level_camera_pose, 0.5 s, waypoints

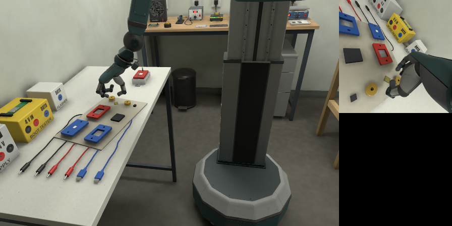R -256 452 857, 0 100 0, -98 0 -18, 19, tips 16 21 107, 17 68 107, 6 43 74. Base. Camera 1334, -4 53 85, 100 7 0
R436613464500600500402500482019t500500500i500500500m500500500 B500500500

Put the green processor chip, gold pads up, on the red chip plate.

R437618464499600500402499482016t500503500m501500501
